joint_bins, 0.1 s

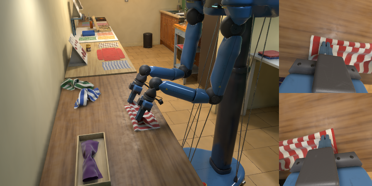R joints -16 3 105 -7 -81 15, 536 -113 853, 46 0 -89, 0 -100 0, 2. L joints -17 1 106 -8 -82 17, 525 109 852, 45 0 -89, 0 -100 0, 2. Torso joints 688. Base. Camera 734 1233 1540, -17 -89 -42, -98 20 -2

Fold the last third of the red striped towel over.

128 129 126 128 129 128 10 129 129 126 129 128 128 0 128 128 128 128
